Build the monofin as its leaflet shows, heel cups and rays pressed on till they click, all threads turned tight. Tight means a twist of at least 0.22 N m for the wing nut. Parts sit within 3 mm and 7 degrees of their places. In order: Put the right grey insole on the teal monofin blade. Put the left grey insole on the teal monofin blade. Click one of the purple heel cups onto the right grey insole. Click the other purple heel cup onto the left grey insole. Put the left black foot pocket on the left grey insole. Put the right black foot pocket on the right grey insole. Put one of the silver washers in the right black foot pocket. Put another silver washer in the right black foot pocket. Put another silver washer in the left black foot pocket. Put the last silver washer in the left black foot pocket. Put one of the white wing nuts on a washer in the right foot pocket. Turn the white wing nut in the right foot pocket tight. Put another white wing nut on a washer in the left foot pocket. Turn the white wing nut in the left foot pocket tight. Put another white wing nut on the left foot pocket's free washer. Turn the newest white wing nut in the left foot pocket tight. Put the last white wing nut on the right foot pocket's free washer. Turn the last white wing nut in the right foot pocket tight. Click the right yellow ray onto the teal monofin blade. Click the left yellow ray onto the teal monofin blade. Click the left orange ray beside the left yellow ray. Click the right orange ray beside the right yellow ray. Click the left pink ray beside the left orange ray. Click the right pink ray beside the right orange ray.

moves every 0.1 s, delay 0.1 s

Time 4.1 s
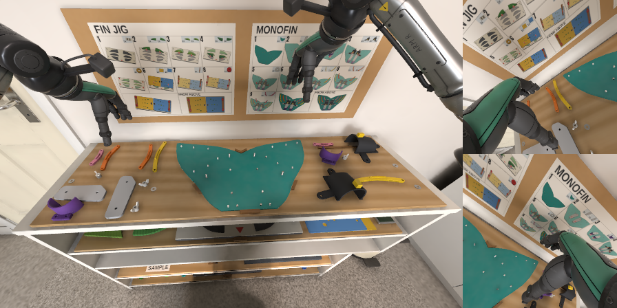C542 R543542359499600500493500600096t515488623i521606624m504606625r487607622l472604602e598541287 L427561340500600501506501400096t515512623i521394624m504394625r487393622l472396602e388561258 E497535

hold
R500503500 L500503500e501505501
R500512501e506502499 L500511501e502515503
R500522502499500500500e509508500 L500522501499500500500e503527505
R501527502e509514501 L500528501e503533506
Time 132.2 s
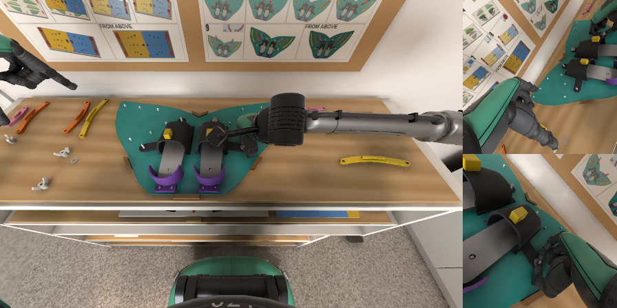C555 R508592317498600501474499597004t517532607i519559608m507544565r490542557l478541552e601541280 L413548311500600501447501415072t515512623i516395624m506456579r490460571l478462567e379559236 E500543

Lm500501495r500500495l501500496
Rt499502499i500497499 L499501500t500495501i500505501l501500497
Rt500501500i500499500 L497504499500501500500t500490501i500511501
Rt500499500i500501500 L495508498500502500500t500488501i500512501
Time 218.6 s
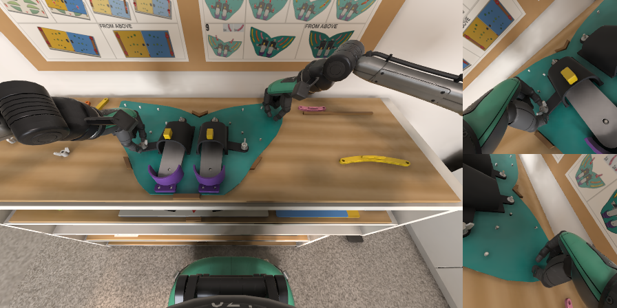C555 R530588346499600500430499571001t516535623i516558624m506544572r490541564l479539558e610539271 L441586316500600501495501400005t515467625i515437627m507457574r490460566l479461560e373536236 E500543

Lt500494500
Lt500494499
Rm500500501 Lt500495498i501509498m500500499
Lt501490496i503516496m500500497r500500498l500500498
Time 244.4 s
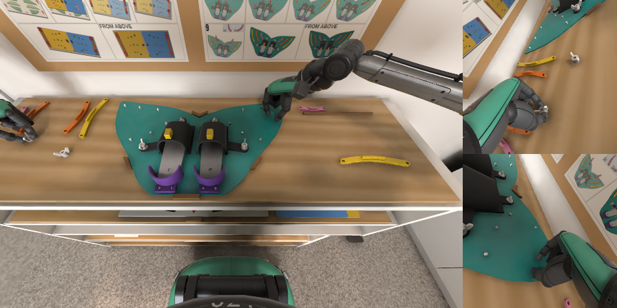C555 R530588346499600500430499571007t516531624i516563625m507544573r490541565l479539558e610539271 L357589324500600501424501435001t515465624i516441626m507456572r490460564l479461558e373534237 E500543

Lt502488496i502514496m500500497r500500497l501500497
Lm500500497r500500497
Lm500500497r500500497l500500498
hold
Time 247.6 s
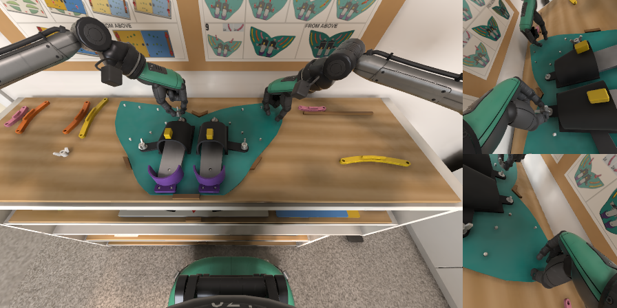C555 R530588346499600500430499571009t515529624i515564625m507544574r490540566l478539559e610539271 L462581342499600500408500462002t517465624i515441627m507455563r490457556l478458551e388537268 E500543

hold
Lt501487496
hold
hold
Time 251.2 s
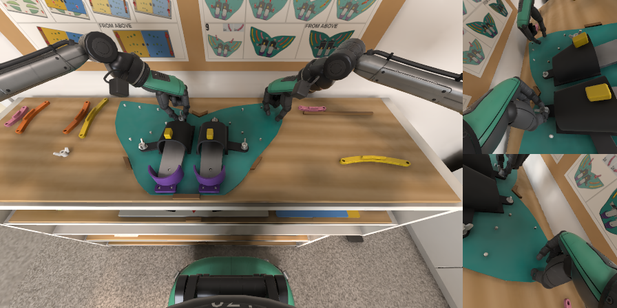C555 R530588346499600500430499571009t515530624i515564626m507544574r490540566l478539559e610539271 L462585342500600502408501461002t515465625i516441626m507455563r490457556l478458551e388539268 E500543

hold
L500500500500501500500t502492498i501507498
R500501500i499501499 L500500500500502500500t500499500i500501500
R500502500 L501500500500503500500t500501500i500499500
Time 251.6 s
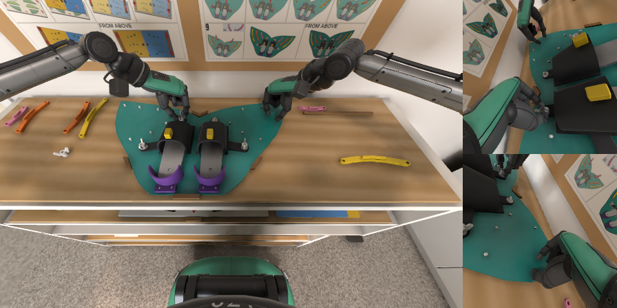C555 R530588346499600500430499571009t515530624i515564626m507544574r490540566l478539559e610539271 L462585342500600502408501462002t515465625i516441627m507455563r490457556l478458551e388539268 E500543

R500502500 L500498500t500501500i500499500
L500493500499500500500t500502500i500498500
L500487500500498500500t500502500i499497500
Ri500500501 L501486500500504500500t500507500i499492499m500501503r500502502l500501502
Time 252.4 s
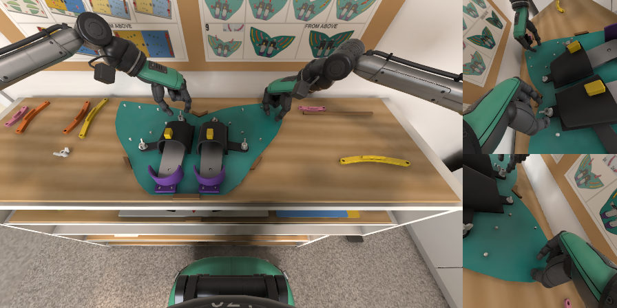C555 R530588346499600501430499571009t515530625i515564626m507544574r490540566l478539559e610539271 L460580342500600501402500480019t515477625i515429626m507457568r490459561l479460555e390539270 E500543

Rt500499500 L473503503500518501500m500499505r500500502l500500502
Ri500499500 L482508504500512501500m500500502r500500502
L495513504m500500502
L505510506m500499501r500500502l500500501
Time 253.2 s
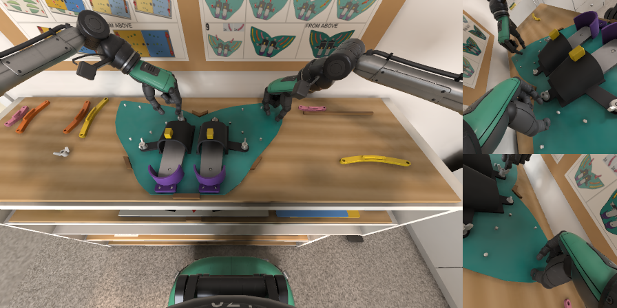C555 R530588346499600501430499571010t515529624i515564625m507544574r490540566l478539559e610539271 L456584346500600502400499501018t515478625i516433625m506456574r490459565l478460559e395540275 E500543

L514500492i499495500
Rt500501501i499501501 L509499487i499495500
L505499485i499495500
L499499485i500496501
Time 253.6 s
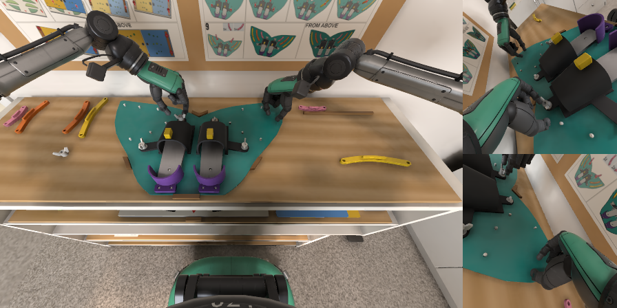C555 R530588346499600500430499571010t515529624i515563625m507544574r490540566l478539559e610539271 L460583343499600502400499500020t515478625i515430625m506456574r490460566l479461560e393540273 E500543

L494500486
L490500490
L488500494i501502500
Ri500501500 L486501500499500500500i501504500
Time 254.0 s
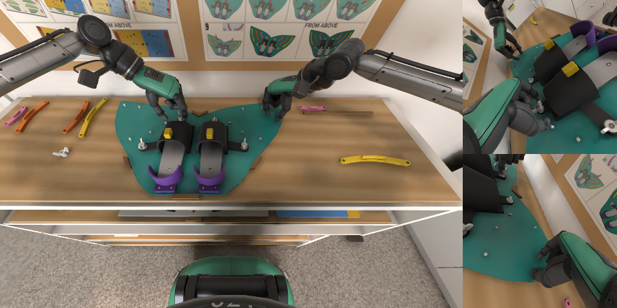C555 R530588346499600500430499571009t515530625i515564625m507544574r490540566l478539559e610539271 L457583338499600502400499500022t515478625i514424626m506456574r490460566l479461560e390540270 E500543

L486501504i501506499
L488501509i501507499
Rt499499500 L491501513i501509499
Ri499501500 L497501516i500509499
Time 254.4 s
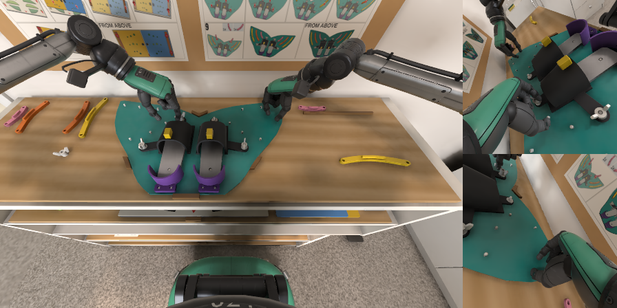C555 R530588346499600501430499571009t515530624i515564625m507544574r490540566l478539559e610539271 L453584340500600501400500501022t515478625i516425626m506456574r490460566l479461560e390540270 E500543

L503501516
L509500514i499504499
Rt500499500 L512500510i498500500e509497509
L515500505i498497500
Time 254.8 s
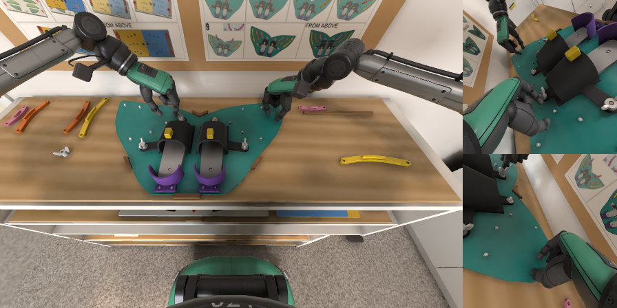C555 R530588346499600501430499571010t515529624i515564625m507544574r490540566l478539559e610539271 L454584345500600501400500501016t515478625i516436624m506456574r490460566l479461560e394540274 E500543

L516499499i498494501
L515500493i498493501
L511500489i499491501
L507500491i499490501
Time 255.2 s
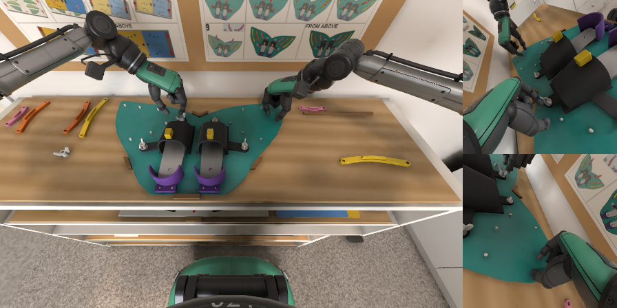C555 R530588346499600500430499571010t515529624i515564625m507544574r490540566l478539559e610539271 L459584344499600501400499500016t515477625i515436624m506456574r490460566l479461560e394540274 E500543

L504501495i499491501
R501502500 Li499493501
Li500496501
Li500498501
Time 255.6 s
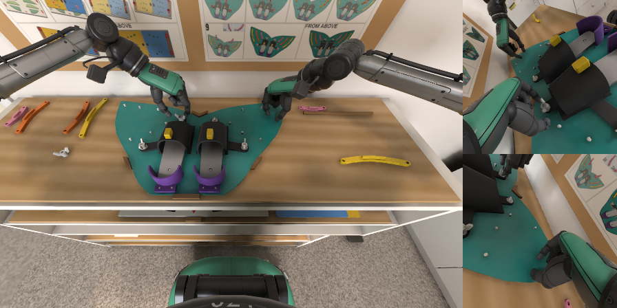C555 R530588346499600500430499571010t515529624i515564625m507544574r490540566l478539559e610539271 L460584343499600501400499500021t515477625i514426625m506456574r490460566l479461560e394540274 E500543

Li501500500
Li501502500
Li501504500
Li500505500
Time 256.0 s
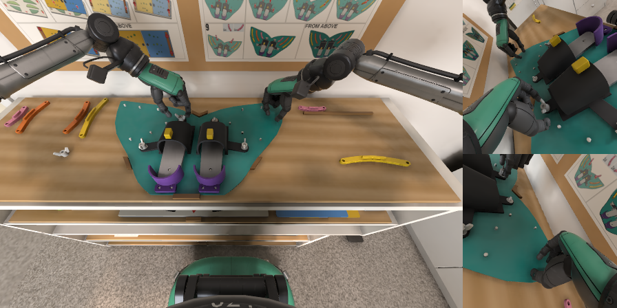C555 R530588346499600501430499571010t515529624i515564625m507544574r490540566l478539559e610539271 L460584343499600501400499500022t515478625i515425626m506456574r490460566l479461560e394540274 E500543

Li500505499
Li500505499
Li501505499
Li501505499
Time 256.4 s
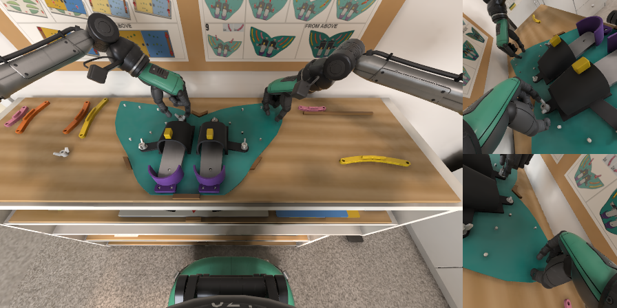C555 R530588346499600500430499571010t515529624i515565625m507544574r490540566l478539559e610539271 L460584343499600501400499500021t515478625i514427626m506456574r490460566l479461560e394540274 E500543

Li501506499
Rt499500501i500500501
hold
Li501505500
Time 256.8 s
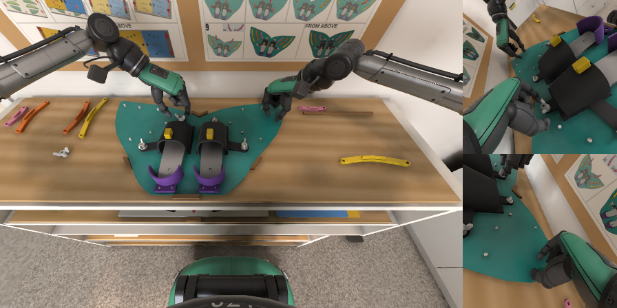C555 R530588346498600501430499571010t515529625i515564626m507544574r490540566l478539559e610539271 L460584343499600501400499500020t515478625i515429625m506456574r490460566l479461560e394540274 E500543

Rt499500500
hold
Ri500501499
hold
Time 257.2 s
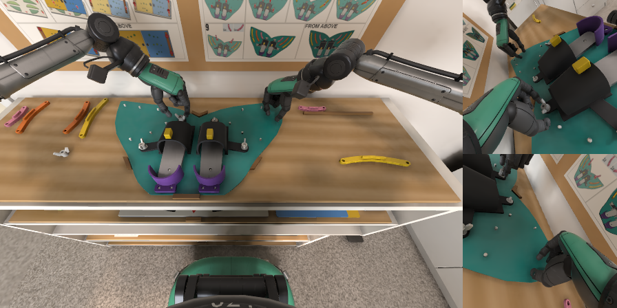C555 R530588346498600501430499571009t515530625i515564626m507544574r490540566l478539559e610539271 L460584343499600501400499500020t515478625i515429626m506456574r490460566l479461560e394540274 E500543

Rt499499499
hold
Ri499500500 Li501504499
hold
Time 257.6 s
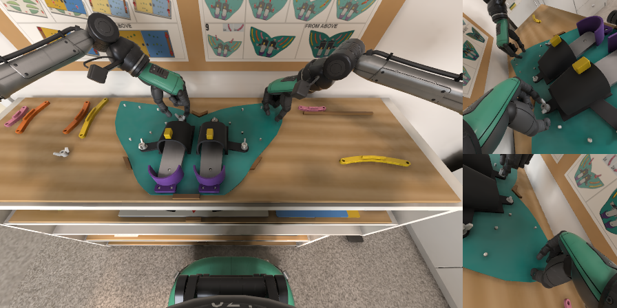C555 R530588346499600500430499571010t515529624i515564625m507544574r490540566l478539559e610539271 L460584343499600501400499500020t515478625i515430626m506456574r490460566l479461560e394540274 E500543

L499500498
L498500494
Ri500500501 L497500489
L493499488
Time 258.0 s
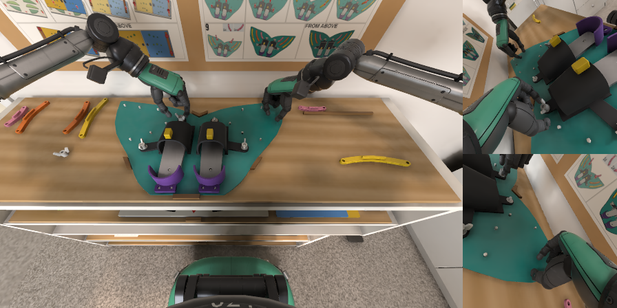C555 R530588346498600500430499571010t515529624i515564625m507544574r490540566l478539559e610539271 L460584341499600501400499500019t515478625i515430625m506456574r490460566l479461560e393540273 E500543

L490500489
Ri500501500 L487500493
Rt501500501 L486501498
L486501504i500504499
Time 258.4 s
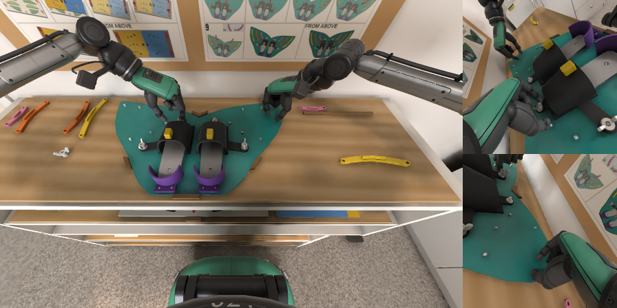C555 R530588346498600501430498571010t514529624i515564626m507544574r490540566l478539559e610539271 L456584338499600501400499500020t515478625i516429625m506456574r490460566l479461560e389540269 E500543

L487501508
L491501512
L496501515
Ri499501500 L503501515
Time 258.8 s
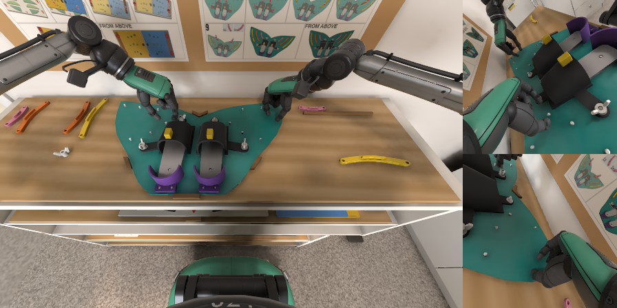C555 R530588346499600501430499571010t515529625i515564626m507544574r490540566l478539559e610539271 L452584341500600501400500500019t515478625i516431625m506456574r490460566l479461560e391540271 E500543

L507501514i499500500
Rt501500500 L512501510i498497501e509497510
L515500505500500500500i498494501
L516500499i498493501
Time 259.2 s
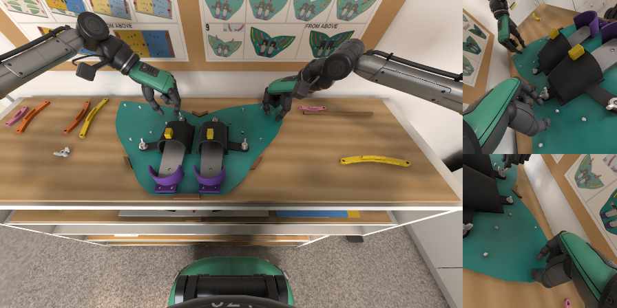C555 R530588346499600501430499571010t514529625i515564626m507544574r490540566l478539559e610539271 L455584346500600501400500500016t515477625i515436624m506456574r490460566l479461560e395540275 E500543

Rt501501499 L515500493i499492501
L511499488i499492501
L507499485i499493501
L502499485i500494501
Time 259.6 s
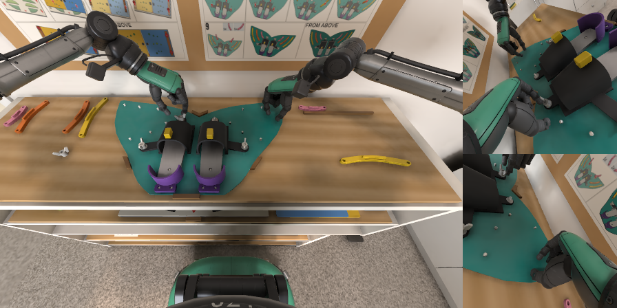C555 R530587346499600501430499571009t515530624i515564625m507544574r490540566l478539559e610539271 L459584343500600501400500500019t515477625i514430625m506456574r490460566l479461560e394540274 E500543

Rt500500501 L497500486
L491500489
L488500493i501502500
Rt500499500 L486501498i501506500
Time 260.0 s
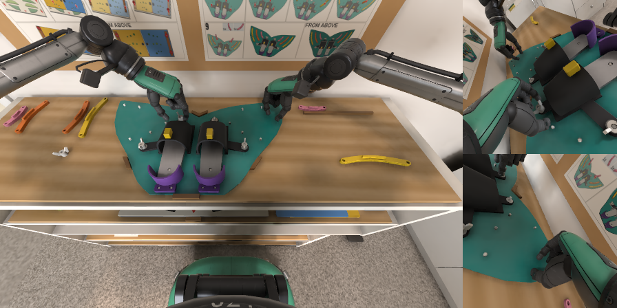C555 R530587346498600501430498571009t515530624i515565625m507544574r490540566l478539559e610539271 L458584338500600501400500500023t515477625i514422626m506456574r490460566l479461560e390540270 E500543

L485501502i501508500
L487501508i501509499
L490501512i501510499
Rt500499500 L496502515i500510498
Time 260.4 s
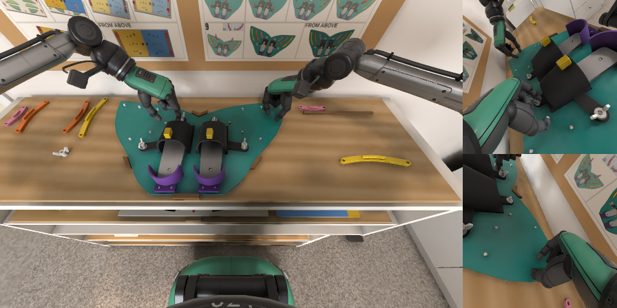C555 R530587346499600501430498571010t515530624i515565626m507544574r490540566l478539559e610539271 L453584340500600501400500501022t515478625i516425626m506456574r490460566l479461560e390540270 E500543

Ri500499499 L501501516i500508499
L507500515i499504499
L512500511
Rt500499500 L515500505i498497500e508497508
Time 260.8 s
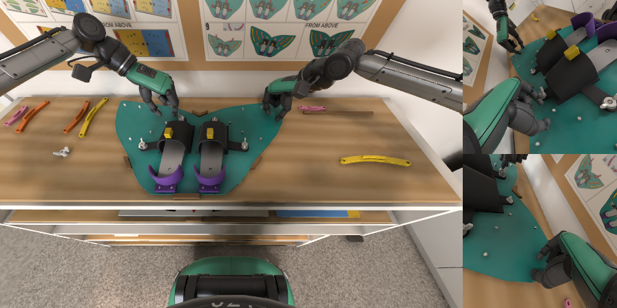C555 R530588346499600501430499571010t515529624i515564625m507544574r490540566l478539559e610539271 L453584345500600501400500501016t515478625i516437624m506456574r490460566l479461560e394541274 E500543

Ri500501501 L516500500i499494501
L515499494i499492501
Rt500500501 L513500489i499490502
L507500487i499490502
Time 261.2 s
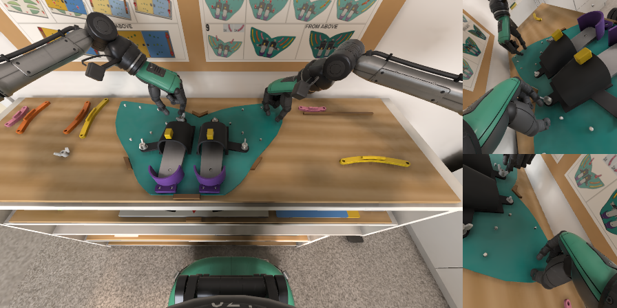C555 R530588346499600500430499571010t515529624i515564625m507544574r490540566l478539559e610539271 L459584345500600501400500500016t515477625i515436624m506456574r490460566l479461560e395540275 E500543

L503501485i499489502
L497501485
L493500487
Rt499499500 L489500492i501501500
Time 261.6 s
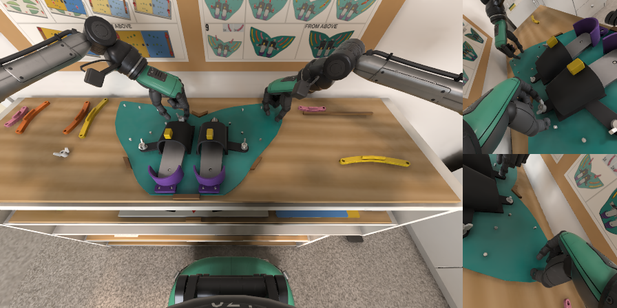C555 R530588346499600500430499571009t515530625i515564626m507544574r490540566l478539559e610539271 L459584339500600501400500500022t515477625i514423626m506456574r490460566l479461560e391540271 E500543

L487501497i501504499
L485501502i501506499
L487501507i501508499
L490501512i501509499
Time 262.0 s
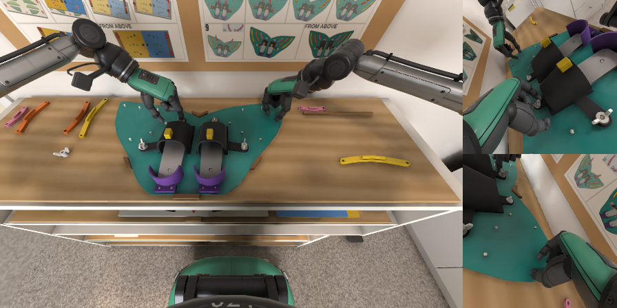C555 R530588346499600500430499571009t515530625i515565626m507544574r490540566l478539559e610539271 L454585339500600501400500501023t515478625i514422626m506456574r490460566l479461560e389540269 E500543

Ri499500500 L495501515i501510499
L500500517
L506500515i499505499
L511500512i499502500
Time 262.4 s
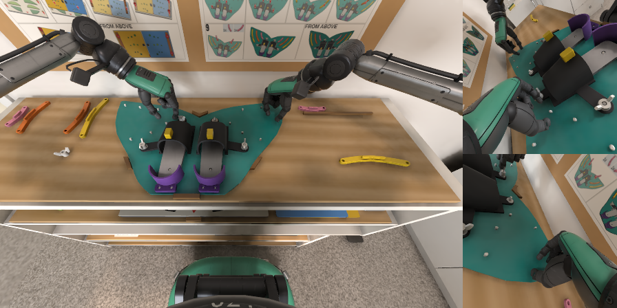C555 R530588346499600501430499571010t515529625i515564625m507544574r490540566l478539559e610539271 L452585344500600501400500501018t515478625i517433625m506456574r490460566l479461560e393541273 E500543

Rt500499500 L514500507e508497508
L511500504i498495501
Li498492502
Li498490502
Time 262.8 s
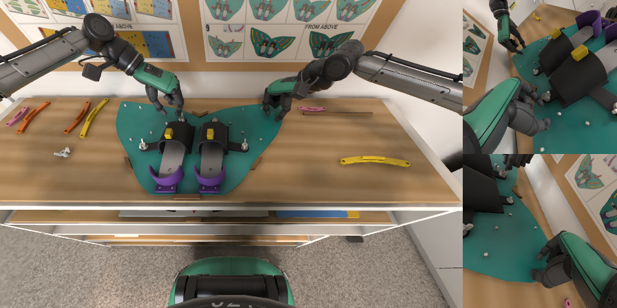C555 R530588346499600501430499571010t515529624i515564625m507544574r490540566l478539559e610539271 L456585346500600501400500501015t515477625i516438624m506456574r490460566l479461560e395540275 E500543

Li498489502
Li498488501
Li498488501
Li499487501
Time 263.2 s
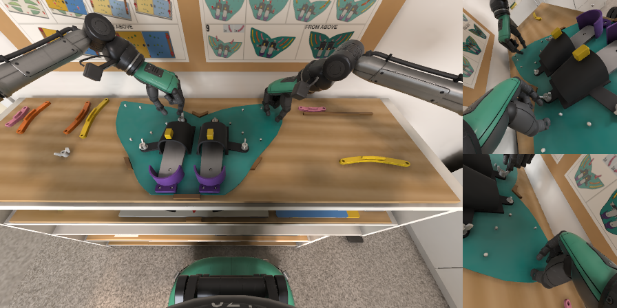C555 R530588346499600501430499571010t515529624i515564625m507544574r490540566l478539559e610539271 L456585346500600501400500500017t515477625i515434625m506456574r490460566l479461560e395540275 E500543

Li499488501
Li499488501
Li499488501
Rt501500500 Li499488501
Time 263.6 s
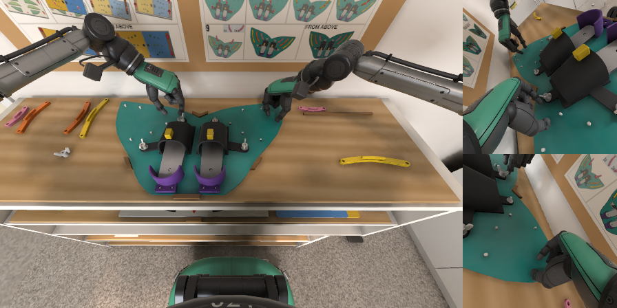C555 R530588346499600501430499571010t515529624i515564625m507544574r490540566l478539559e610539271 L456585347500600501400500500019t515477625i515431625m506456574r490460566l479461560e395540275 E500543

hold
hold
Ri500501499
L503501499i500491501
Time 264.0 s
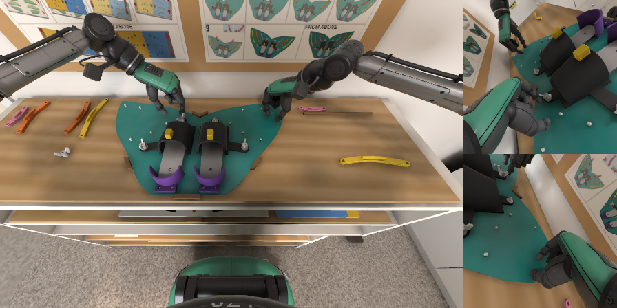C555 R530588346499600501430499571010t515529624i515564625m507544574r490540566l478539559e610539271 L456585347500600501400500500020t515477625i514428626m506456574r490460566l479461560e395540275 E500543

L499500499
Ri500501501 L495498500t500495499i500498500
Ri500500501 L496493500t501496499i501504499
L499488500500498500500t501491498i502513498m500500499r500500499l500500499
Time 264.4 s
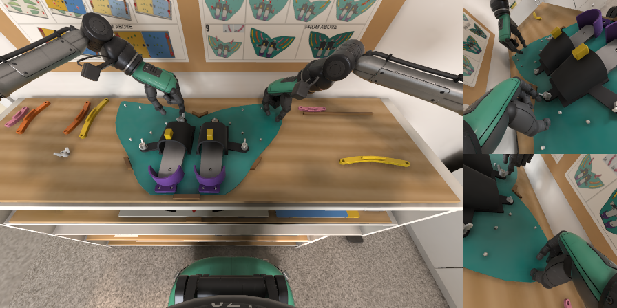C555 R530588346499600500430499571010t515529624i515565625m507544574r490540566l478539559e610539271 L454585346500600501400500500020t515476625i514424626m506456574r490460566l479461560e395540275 E500543

L505488498500482500500t501488497i502517497m500500497r500500497l500500497
L510491495500464500500t500501500i499500500m500500501r499500500l500500501
L512495493500454500500i499497501m500500501r500500501l500500501
L513498492500452499500t500500501i500501500m500500501r500499501l500500501e481488479
